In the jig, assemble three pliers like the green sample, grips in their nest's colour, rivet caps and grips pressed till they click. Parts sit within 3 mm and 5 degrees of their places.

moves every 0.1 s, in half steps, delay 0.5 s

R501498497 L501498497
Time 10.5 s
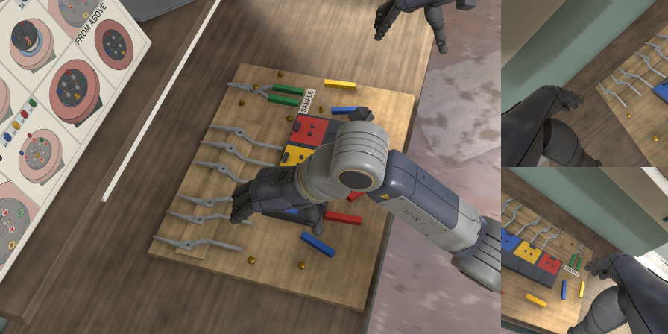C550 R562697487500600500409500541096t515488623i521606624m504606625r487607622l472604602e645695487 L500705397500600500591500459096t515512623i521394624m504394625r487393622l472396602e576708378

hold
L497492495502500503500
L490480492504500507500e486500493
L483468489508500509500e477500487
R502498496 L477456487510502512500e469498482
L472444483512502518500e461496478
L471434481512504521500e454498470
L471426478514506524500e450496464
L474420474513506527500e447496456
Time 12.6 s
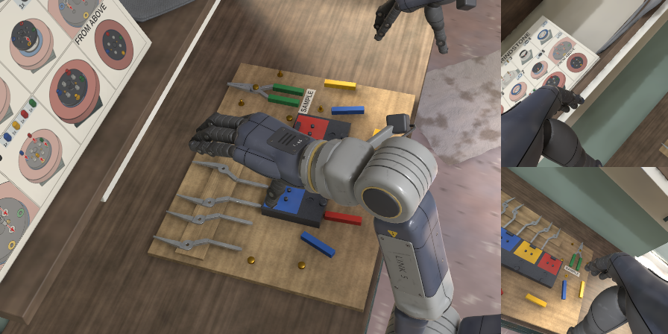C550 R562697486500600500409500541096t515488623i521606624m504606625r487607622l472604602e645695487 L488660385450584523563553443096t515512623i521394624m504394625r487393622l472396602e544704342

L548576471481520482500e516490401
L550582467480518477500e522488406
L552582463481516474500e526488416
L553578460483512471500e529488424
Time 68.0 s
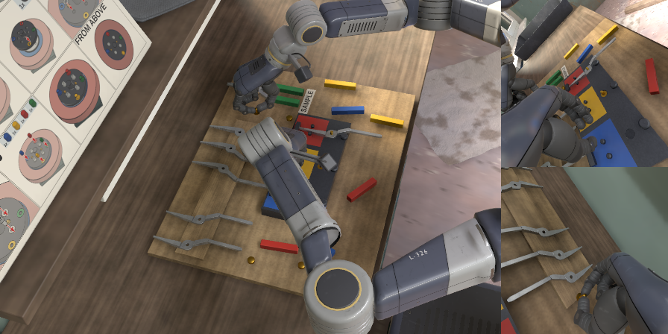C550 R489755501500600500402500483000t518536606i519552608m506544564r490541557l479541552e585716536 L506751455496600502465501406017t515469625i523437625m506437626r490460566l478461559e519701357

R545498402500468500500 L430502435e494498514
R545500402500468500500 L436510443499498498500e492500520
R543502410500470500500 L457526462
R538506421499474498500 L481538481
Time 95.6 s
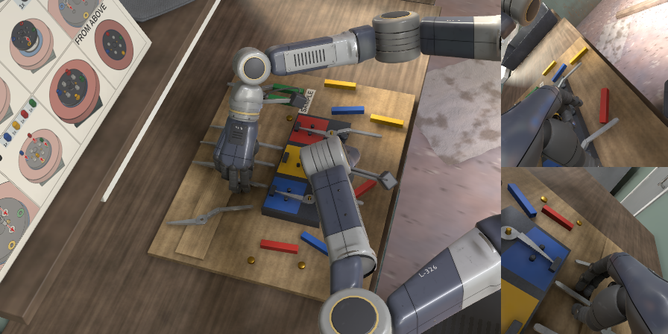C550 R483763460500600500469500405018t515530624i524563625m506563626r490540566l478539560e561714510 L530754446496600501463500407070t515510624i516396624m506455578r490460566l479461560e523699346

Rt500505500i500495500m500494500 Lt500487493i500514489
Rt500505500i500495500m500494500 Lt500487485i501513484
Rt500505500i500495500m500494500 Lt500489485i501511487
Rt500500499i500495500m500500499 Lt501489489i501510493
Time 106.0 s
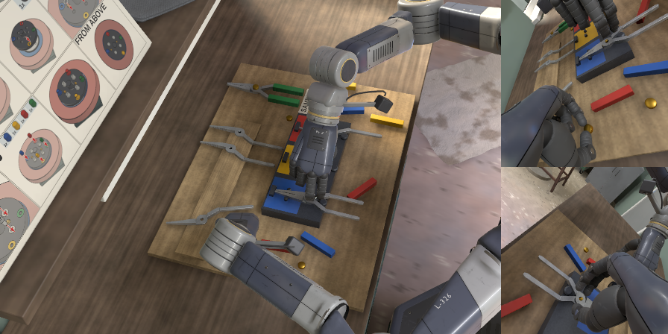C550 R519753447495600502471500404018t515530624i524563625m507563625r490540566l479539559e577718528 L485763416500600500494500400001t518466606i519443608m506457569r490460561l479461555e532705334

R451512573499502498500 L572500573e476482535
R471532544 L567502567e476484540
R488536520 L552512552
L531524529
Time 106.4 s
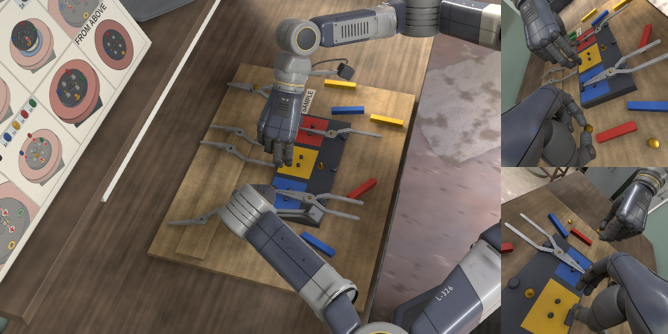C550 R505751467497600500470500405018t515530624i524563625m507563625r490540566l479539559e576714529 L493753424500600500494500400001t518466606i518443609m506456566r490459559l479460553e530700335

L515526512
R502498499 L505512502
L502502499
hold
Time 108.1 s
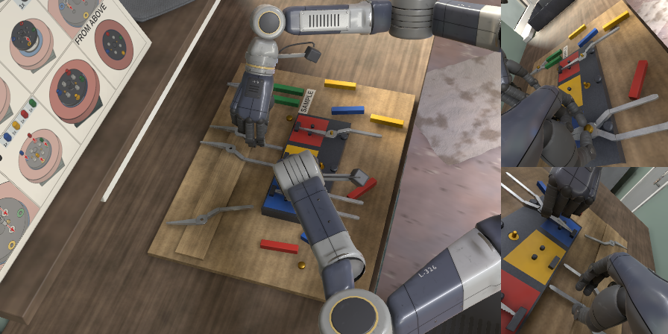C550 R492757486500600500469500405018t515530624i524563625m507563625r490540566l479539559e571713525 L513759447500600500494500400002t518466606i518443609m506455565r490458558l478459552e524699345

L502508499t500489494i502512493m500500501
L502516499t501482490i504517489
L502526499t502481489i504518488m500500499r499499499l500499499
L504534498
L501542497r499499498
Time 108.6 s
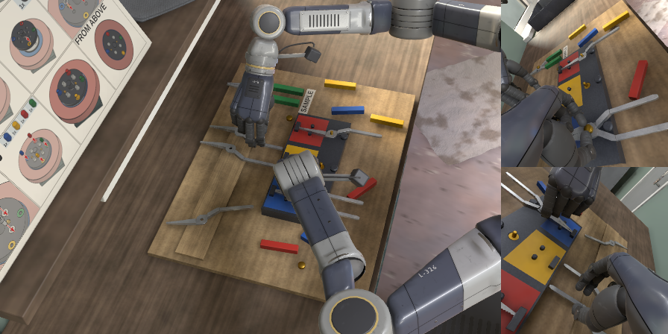C550 R491757486500600500469500405018t515530624i524563625m507563625r490540566l479539559e571713525 L513759447500600500494500400002t518466606i518443608m506455565r490458558l478459552e524700345

L500546500m500500499e499516507
L502548499e499516507
R499502503 L502548499e499516507
Lt502481492i504519493
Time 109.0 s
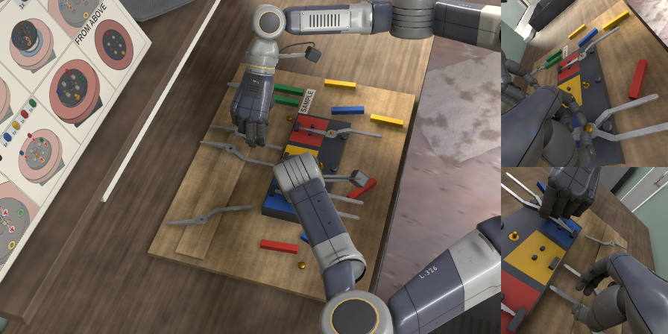C550 R492757486500600500469500405018t515530624i524563625m507563625r490540566l479539559e571713525 L513760447500600501494501400002t517466606i519443607m506455565r490458558l478459552e524700345

hold
L503544501
L503532501
L503518501
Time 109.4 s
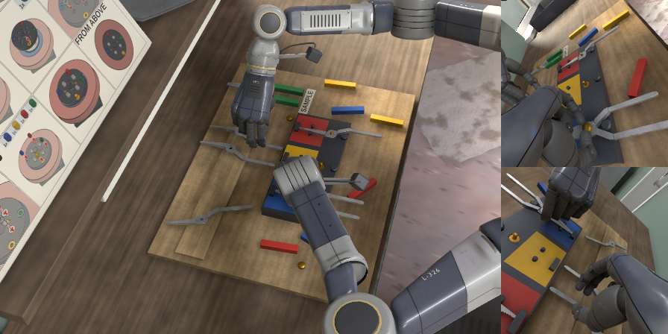C550 R492756485500600500469500405018t515530624i524563625m507563625r490540566l479539559e571713525 L513761447500600502494502400002t518466604i519442604m506455563r489457556l478458551e524701345

L503508501
L503500501
L502500499
Lt502480488i504518488m500499499
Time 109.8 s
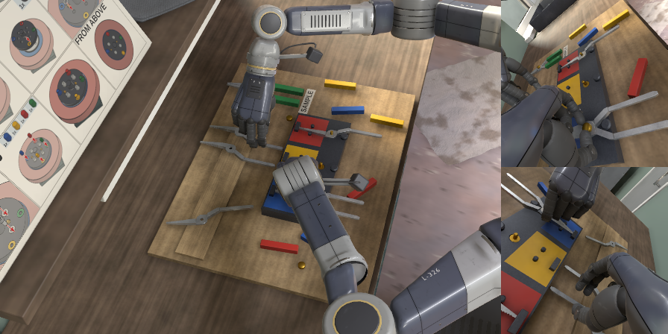C550 R492757485500600500469500405018t515530624i524563625m507563625r490540566l479539559e571713525 L513761447500600502494502400003t519466604i519442604m506455563r489457556l478458551e524701345

hold
hold
Lt501484491i503514491
Lt500495497i501505497
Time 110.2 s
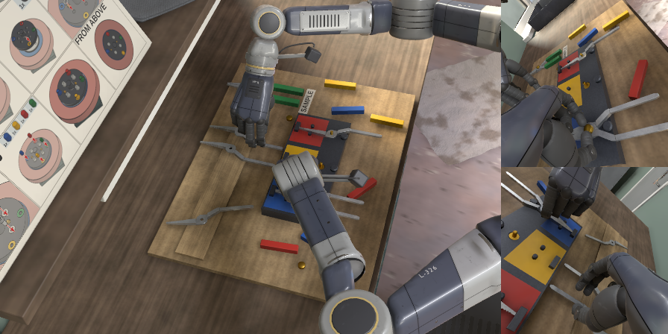C550 R492757486500600500469500405018t515530624i524563625m507563625r490540566l479539559e571713525 L513760447500600500494500400002t518467606i519444607m506455563r489457556l478458551e524700345

Lt500501500i500499500
Lt500503500i500498500
Lt500504500i499496500
Lt500506501i499495500
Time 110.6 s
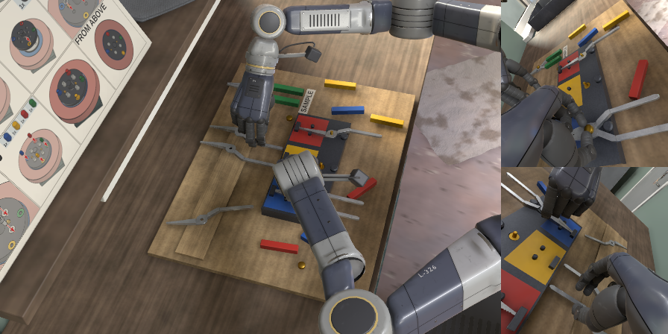C550 R492757486500600500469500405018t515530624i524563625m507563625r490540566l479539559e572713525 L513760447500600500494500400002t518467607i519444608m506455562r489457556l478458551e524700345

Lt500504500i499492500m500501505r500501502l501502502
Lt500502500m500502507r500502506l500501503
Lm500501508r500501504l501502506
Lm500501507r500501503
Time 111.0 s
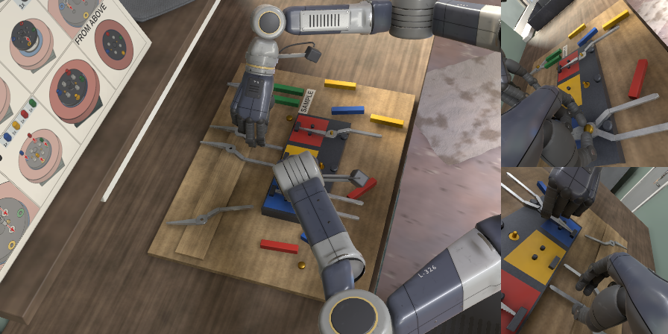C550 R492757486500600500469500405018t515530624i524563625m507563625r490540566l479539559e572713525 L513760447500600500494500400004t518468607i519443608m506455562r489457556l478458551e524700345

Lr500500502l500500503
Lm500500503l500500502
Lr500500502
Lr500500502
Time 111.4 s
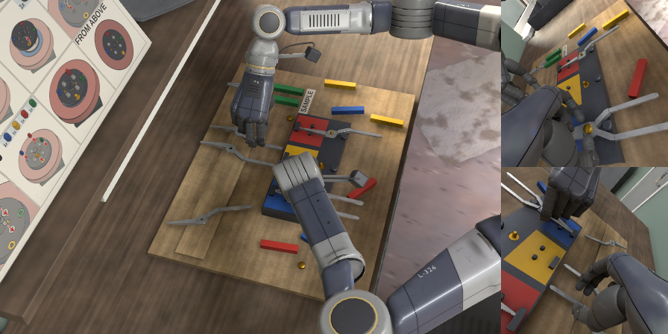C550 R492757486500600500469500405018t515530624i524563625m507563625r490540566l479539559e572713525 L513760447500600500494500400012t518473607i517435608m506456568r490459560l478460554e524700345

Lr500500502l501500501
R502500499 L503496501r500500502
R502508499 L503488501
R502516499 L502480499
R504522498 L502474499r500501501
R504522498 L502472499e498484501
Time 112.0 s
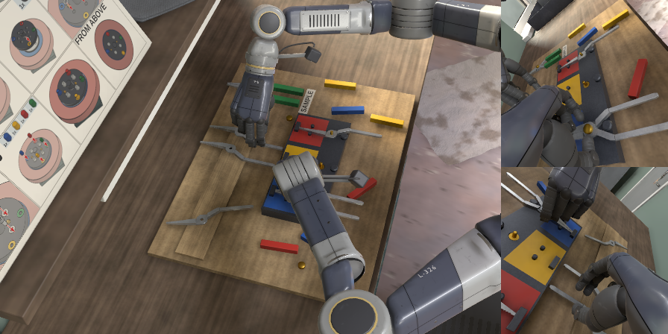C550 R492757486500600500469500405018t515530624i524563625m507563625r490540566l479539559e572713525 L513760447500600500494500400012t518473607i517434608m506456574r490459564l478461558e524700345

R503516501 L502480499e498486501
R503510501 Le498492501
hold
L503500501
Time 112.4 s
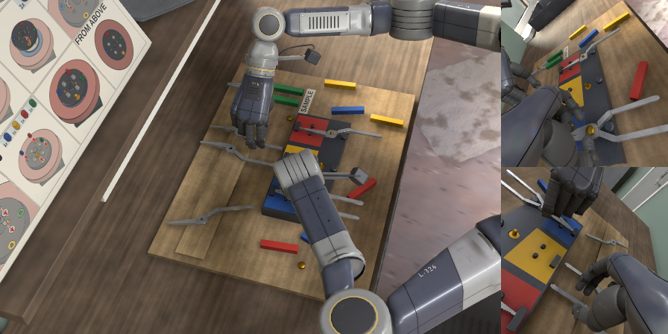C550 R491758486500600500469500405018t515530624i524563625m507563625r490540566l479539559e572714525 L513759447500600500494500400012t518473607i517434608m506456574r490459565l479461559e524699345

hold
hold
Rt500503500i500496500m500496500
Rt500504500i500495500m500495500
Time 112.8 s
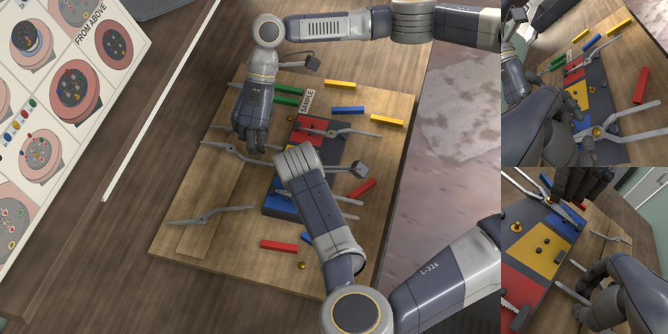C550 R492762486500600500469500405018t515530624i524563625m507563625r490540566l479539559e572716524 L513754447500600500494500400012t518473607i517434608m506456574r490460566l479461559e523696345

Ri500495500m500495500
Rt500504500i500495500m500495500
Ri500495500m500495500
Rt500503500i500495500m500495500
Ri500494500m500494500
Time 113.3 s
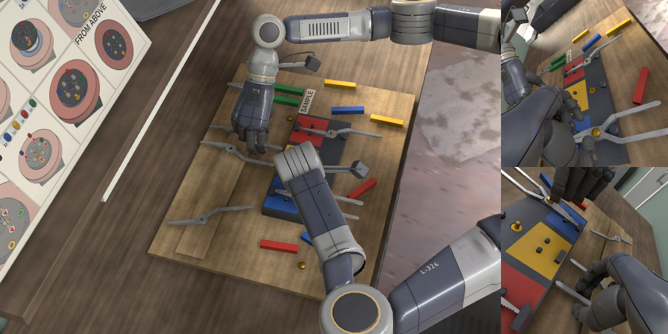C550 R492763486500600500469500405017t515530624i524562625m507563625r490540566l479539559e572716524 L513754447500600500494500400012t518473607i517434608m506456574r490460566l479461559e523696345

Rt500504499i499498499m499498499
Rt501512496i499496497m499496497r500500498l500500498
Rt502519493i498494496m499494495r500500497
R502498499m499493496l501500497 L503498496500496500500
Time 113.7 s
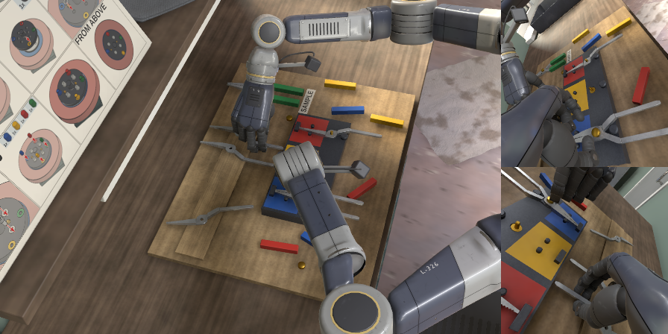C550 R492763486500600500469500405006t515535624i524556626m507556625r490540566l479539559e572716524 L513754447500600500494500400012t518473607i517434608m506456574r490460566l479461559e523696345

R502486499t502517494i498491497m499491496r500500497 L501498484500482500500
R504472498r500500497l501501498 L497496468500466500500
R506452499l500500498 L496496454500454500500
R514438497r500500497l500500498e503470514 L495496448500446500500
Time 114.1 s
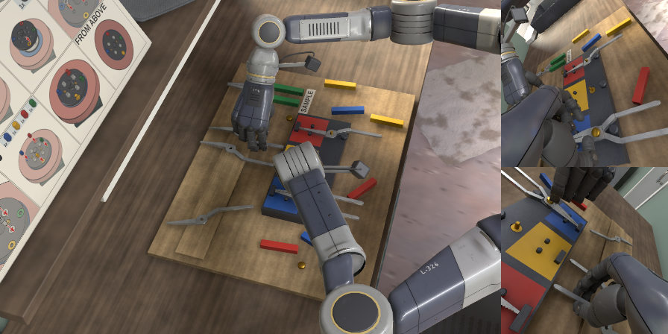C550 R492763486500600500469500405004t515535624i524553625m506554626r490540566l479539559e572716524 L513754447500600500494500400012t518473607i517434608m506456574r490460566l479461559e523696345

R548448493501500502500e530486536 L495494448500442500500
R586470491502500504500r500500497l500501498e560516550 L495494448500440500500
R607488489e576530550 L497496447500440500500
R612494486501498502500e580528544 L495496448500442500500
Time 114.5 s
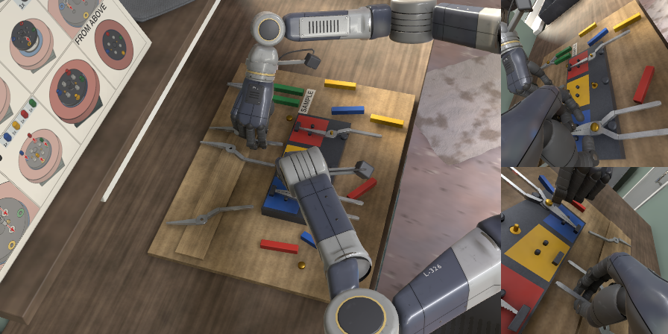C550 R492760486500600500469500405002t515537624i524554625m506554625r490540562l479539556e572715525 L512754443500600500507500400012t518473607i517434608m506456574r490460566l479461559e525693341

R613500483502498504500r499501499l500501499e582532536 L494498446500442500500
R611500484e582532527 L493500445500442500500
R608502486501498502500e578528520 L493516445500444500500
R597506487501498502500r500501499l500501499e573526514 L494534449500448500500
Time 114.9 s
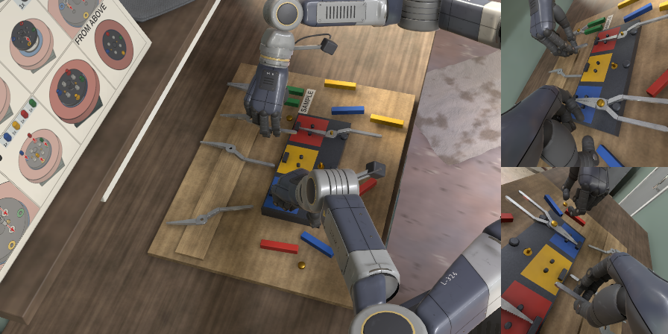C550 R499751484499600500469500405002t515537624i524553625m506554625r491540559l479539554e579713532 L511753433500600500543500410012t518473607i517434608m506456574r490460566l479461559e532686332

R567520490e554526503 L496544466498462501500
R534530496e535524497 L501544484497476499500
R512522498r500502499e514514497 L500528496
L502510499500498500500
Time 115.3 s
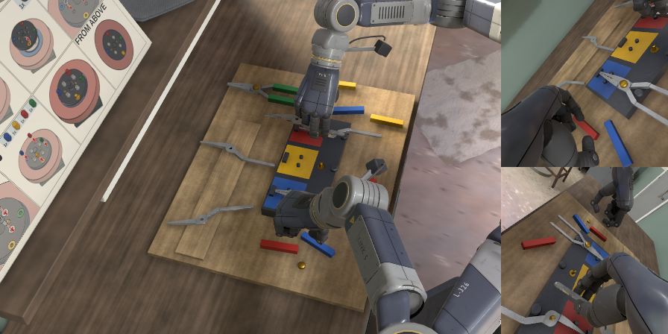C550 R526749481496600502470500405002t515537624i524553625m506554625r490541557l479541552e598720541 L510753420500600500581500441012t518473607i517434608m506456574r490460566l479461559e536687326

R502500499
hold
hold
hold
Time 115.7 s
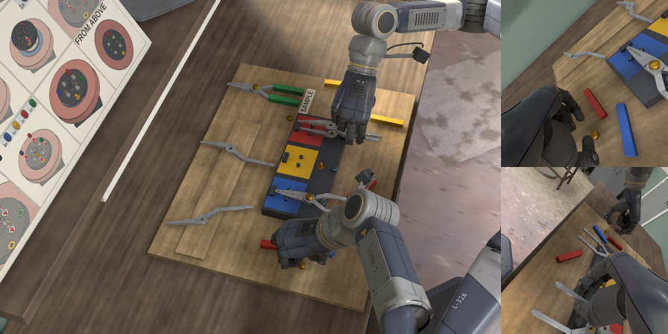C550 R540753479494600502470500405002t515537624i524553625m506554625r490542556l478542551e610726542 L509761412500600500594500467012t518473607i517434608m506456574r490460566l479461559e537695325

R500502500498506501500
R500504500497510499500
R502508499499508498500
R502512499
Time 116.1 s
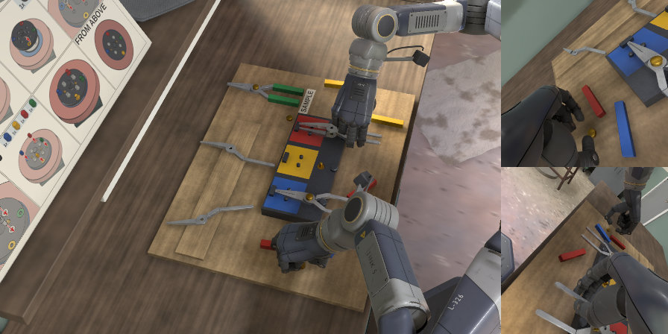C550 R541755479495600502470501405002t515537624i524553625m506554625r490543556l478542551e611726542 L509763412500600500595500468012t518473607i517434608m506456574r490460566l479461559e537697325

R502512499
R500510500
R501508502
R503506501
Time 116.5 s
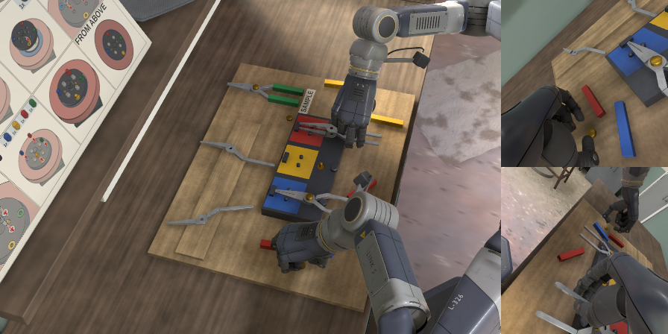C550 R541755479495600501468500405002t515537624i524553625m506554625r490543556l478542551e612727541 L509763412500600500595500468012t518473607i517434608m506456574r490460566l479461559e537697325

hold
R502500499
hold
hold
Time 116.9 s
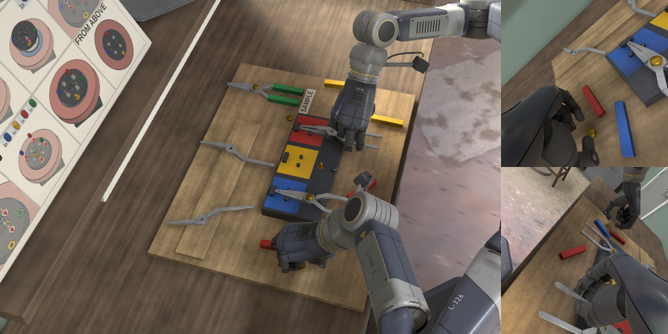C550 R540758479496600501465500406002t515537624i524553625m506554625r490543556l478542551e612729541 L509763412500600500595500468012t518473607i517434608m506456574r490460566l479461559e537697325

Rt501509497i499495498m500496498
Rt499500500i500499500m500499500
Rt500498500i500502500m500502500
Rt500498500i500503500m500503500
Rt500497500i500504500m500504500
Rt500495500i500508500m500507500r500499502l500499501
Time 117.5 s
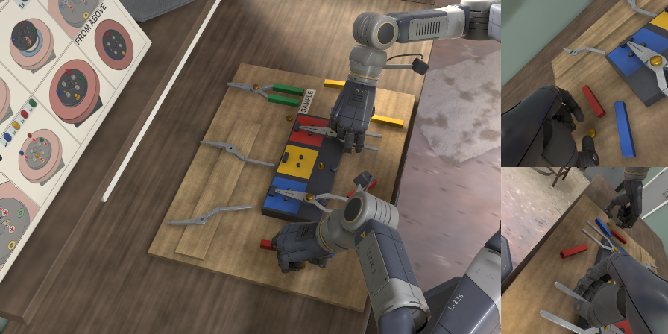C550 R540759479496600501465500406002t515537624i524553625m506554625r490543556l478542551e613729541 L509763412500600500595500468012t518473607i517434608m506456574r490460566l479461559e537697325

Rt500496500m500506500r500496504l501498505
Rt500499500r500499505l500499503
Rr500499503l501499506
Rr500501504l500499504
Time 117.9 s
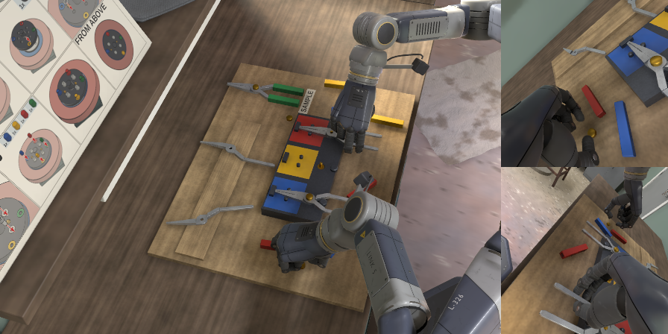C550 R540759479496600501465500406007t515534624i524555625m506556626r490543556l478542551e613729541 L509763412500600500595500468012t518473607i517434608m506456574r490460566l479461559e537697325

hold
Rr500501503l500500502
Rt500499500r500500502
Rl501500501
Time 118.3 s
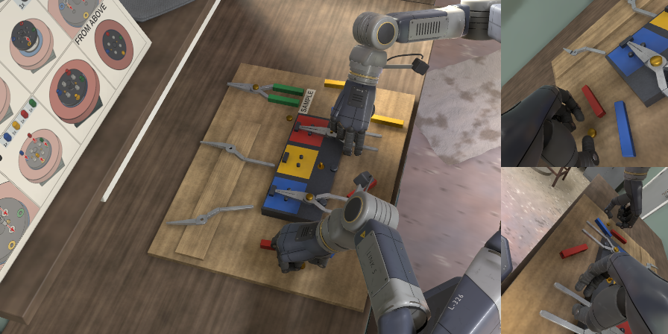C550 R540759479496600501465500406018t515530624i524563625m506563626r490541560l478540554e613729541 L509763412500600500595500468012t518473607i517434608m506456574r490460566l479461559e537697325

Rr500499501
R502494499r500499501 L500502500
R502484499 L498510496500498500500
R502474499 L500516496
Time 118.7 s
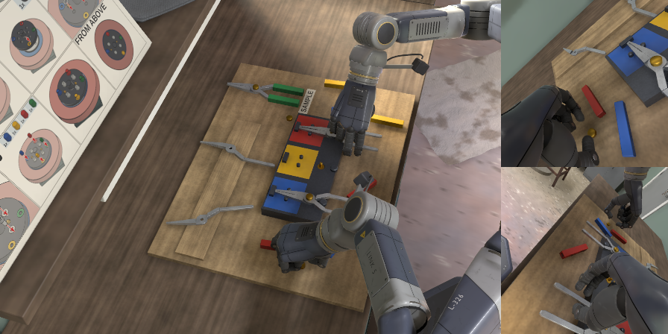C550 R540759479496600501465500406017t515531624i524563625m506563626r490542564l478540559e613729541 L509763412500600500595500468012t518473607i517434608m506456574r490460566l479461559e537697325

R502470499r500500501 L501520497
R502476499 L502516499
L503512501
L502506499
L502502499
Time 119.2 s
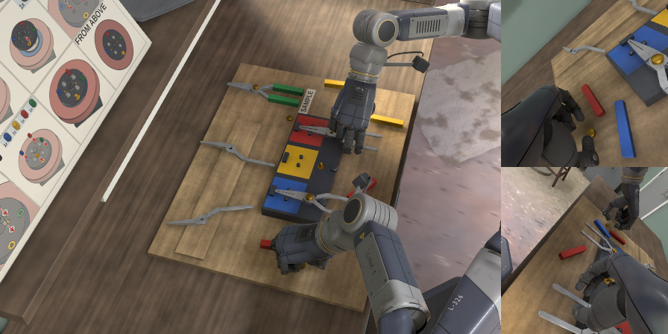C550 R541757479496600501465500406018t515530624i524563625m506563626r490540565l479539560e612728541 L508764412500600500595500469012t518473607i517434608m506456574r490460566l479461559e537697325

hold
hold
Lt500494499i501505500
hold
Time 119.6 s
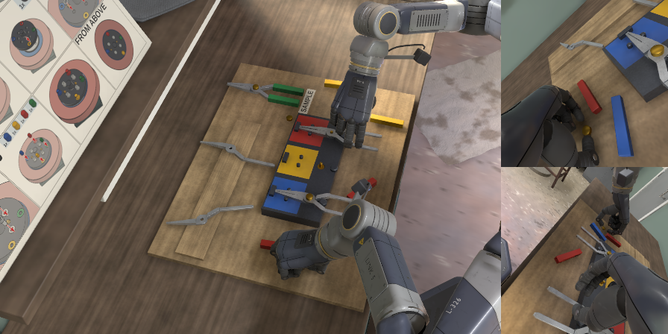C550 R540753479496600501465500406018t515530624i524563625m506563626r490540566l479539560e611726542 L508768412500600500595500469012t518473607i517434608m506456574r490460566l479461559e537700326

Li501505500
Li500505500
Li500505500
Lt499499500i500505500
Lt500501500i500501499
Lt500498499i500502498m500500498r500499498l500500499
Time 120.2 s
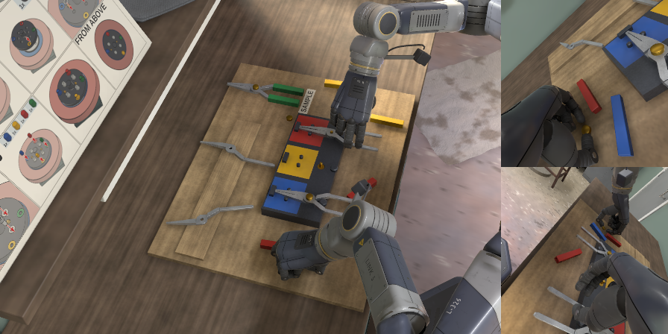C550 R540753479496600501465500406018t515530624i524563625m506563626r490540566l479539560e611726542 L508768411500600500595500469007t518469606i518437608m506456574r490460566l479461559e538700325

R504484503 L502494499t501498498m500500497r500500497l500500497
R505458509e493474513 L503484501t501496498i501504498m500500497
R510450527499498498500e502468517 L503466501500502500500t500497499m500500497r500500497
R517460554e524478515 L501446502500504500500m500500497r500500497l501499498
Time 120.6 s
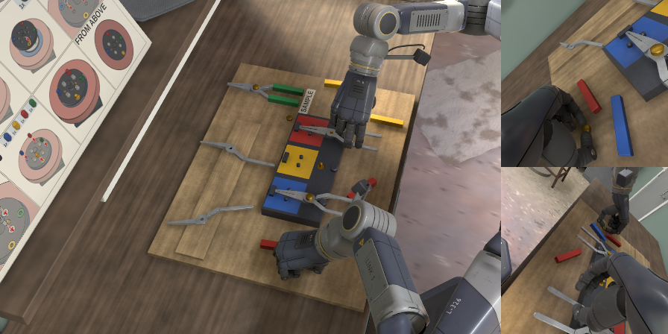C550 R540753479496600501465500406018t515530624i524563625m506563626r490540566l479539560e611726542 L508768411500600500595500469003t518467606i518442608m506456574r490460566l479461559e538700325

R523476578499498498500e542490512 L505440518500508500500m500500497l501499498
R527492590498498496500e547496507 L514446547500516500500i500504499m500500497r500500497l501499498
R526504592e548500504 L522462576500522500500m500500497l500500498
R525508591500498496500e540498504 L524484593498526501500
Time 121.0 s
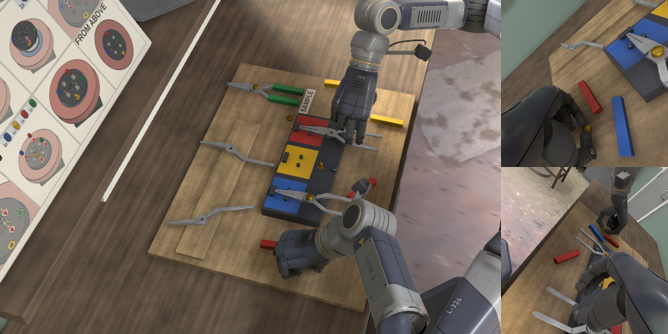C550 R541749480496600501465500406018t515530624i524563625m506563626r490540566l479539560e610724543 L508766411500600500595500469002t518466606i518442607m507456571r490460564l478460557e538699325

R524506580e529496503 L526496601500528500500m500499498r500499498l500499498
R519502562501498497500e520494503 L527498603502530499500
R512500536e508494503 L529500602500530500500
R506500515 L529500602501530502500r500498499
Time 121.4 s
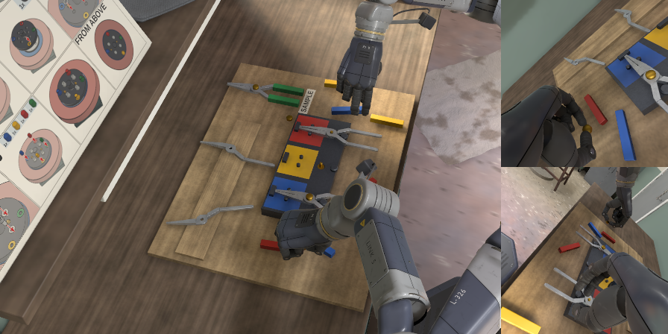C550 R545743495498600500467499406018t515530624i524563625m506563626r490540566l479539560e618721545 L509755416500600500593500462002t518466606i519443608m507456568r490460560l479460555e535692328

L529498602503530501500e474508588
L526498601502530499500e481506589
L526498601500530500500e487504591
L529500602501530502500e492502588
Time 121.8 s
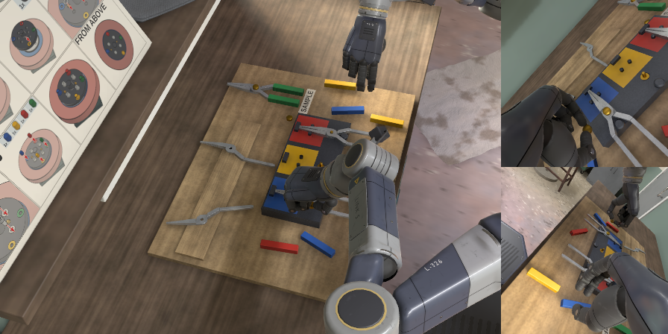C550 R550745513500600499468499405018t515530624i524563625m506563626r490540566l479539560e626721546 L515753438501600500583499444002t518466606i518443608m507455565r490459558l478459552e523692345

L529500598503528501500e498502582
L525502591502526499500
L519512571502520499500
L512526539503512501500
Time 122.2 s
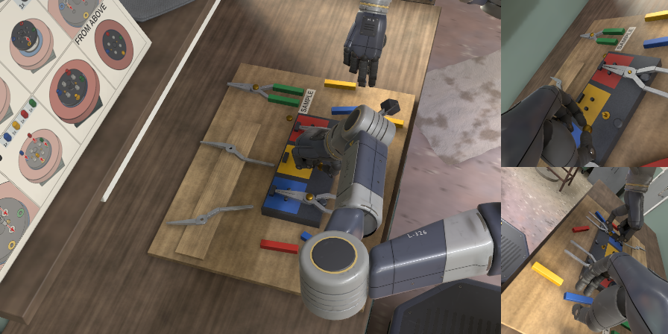C550 R550745515500600500468500405018t515530624i524563625m506563626r490540566l479539560e626720546 L520753458500600500570500428002t518466606i518443608m507455565r490458557l478458552e517693366

L505526513501506502500
L501512502
hold
hold
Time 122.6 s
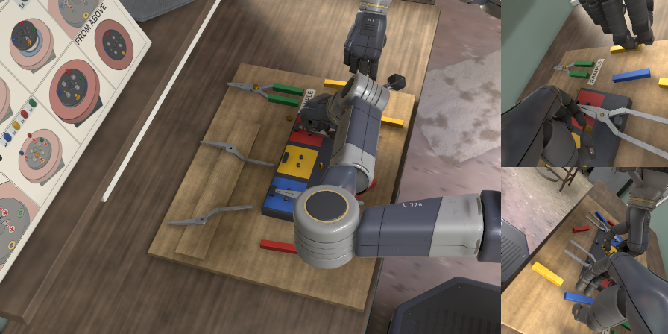C550 R550745515500600500468500405018t515530624i524563625m506563626r490540566l479539560e626720546 L526753483500600499550499413002t518466606i518443608m507455565r490458557l478458552e516694385

hold
hold
hold
R500498496 L502498495
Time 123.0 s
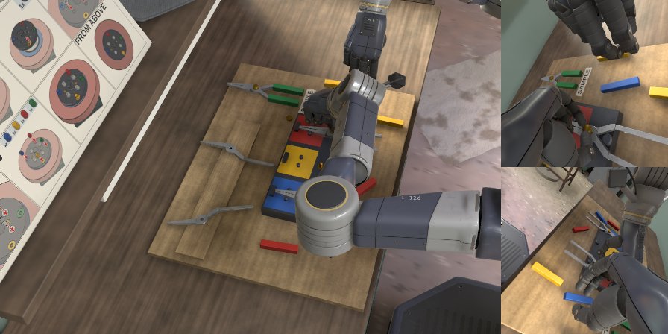C550 R550745515500600500468500405018t515530624i524563625m506563626r490540566l479539560e626720546 L528758489500600499545499410002t518466606i518443608m507455565r490457557l478458552e517697390

hold
L500498496
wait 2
L502502499
L501504497
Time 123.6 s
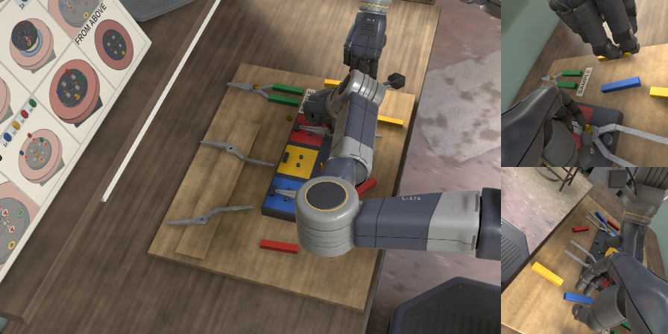C550 R550745515500600500468500405018t515530624i524563625m506563626r490540566l479539560e626720546 L528758489500600499545500411002t518466606i518443608m507455565r490457557l478458552e517697390

L501506497
L501506497
L503504496t501497498
L501504497
